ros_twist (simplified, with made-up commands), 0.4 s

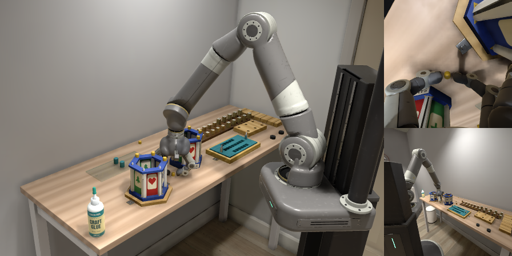R 447 -259 7, 3 -10 -99, 100 -4 3, 21, tips 0 -23 158, 30 125 157, 0 20 160, -30 125 157. Base. Camera 524 1062 788, -10 -91 -40, -100 9 4

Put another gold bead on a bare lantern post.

twist: {linear: {x: 0.000, y: 0.000, z: -0.001}, angular: {x: 0.00, y: 0.00, z: 0.00}}
gripper: {position: 0.009}
thumb: {thumb_x: 0.000, thumb_y: 0.015, thumb_z: 0.000}
index: {index_x: 0.000, index_y: 0.000, index_z: 0.000}
middle: {middle_x: 0.000, middle_y: -0.014, middle_z: 0.001}
ring: {ring_x: 0.000, ring_y: 0.000, ring_z: 0.000}
cmd_vel: {linear: {x: 0.000, y: 0.000}, angular: {z: 0.000}}
